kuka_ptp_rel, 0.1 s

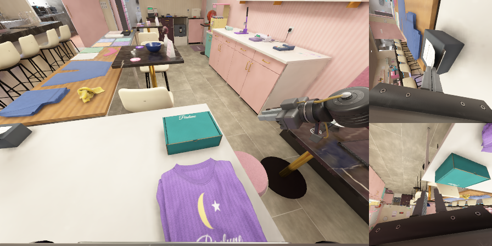R joints 89 73 -63 137 -68 -7 108, 489 -307 228, 63 40 -67, -66 72 -19, 18. L joints 100 90 -125 55 -8 10 -1, 468 926 105, 76 41 -50, -52 -6 -85, 0. Torso joints 625. Base. Head 0 45. Camera 131 0 544, 71 0 -71, 0 -100 0

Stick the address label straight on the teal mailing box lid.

R: PTP_REL {A1 0.04, A2 -0.05, A3 0.01, A4 0.04, A5 -0.06, A6 -0.02, A7 0.09}
L: PTP_REL {A1 0.72, A2 -0.48, A3 0.82, A4 -0.84, A5 -2.65, A6 0.23, A7 -1.25}
L: GRIP(0.0)
